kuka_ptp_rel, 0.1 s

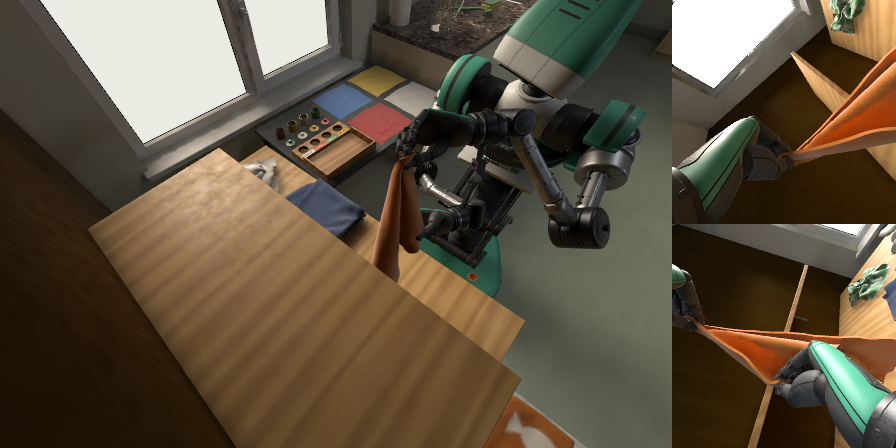R joints 48 -1 -50 94 -67 -77 173, 618 6 377, 89 25 38, 31 -95 -10, 0, tips 13 40 125, 22 52 126, 1 51 125, -13 47 122, -27 49 109. L joints 87 12 -42 98 30 -59 -57, 622 -48 563, 100 5 0, -5 100 0, 0, tips 16 -43 125, 22 -53 127, 2 -49 124, -12 -47 122, -27 -49 109. Torso joints 224. Base. Camera 990 156 949, -39 -43 -81, -68 73 -6

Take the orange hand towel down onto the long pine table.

R: PTP_REL {A1 -0.04, A2 0.04, A3 0.02, A4 0.18, A5 0.02, A6 -0.03, A7 -0.12}
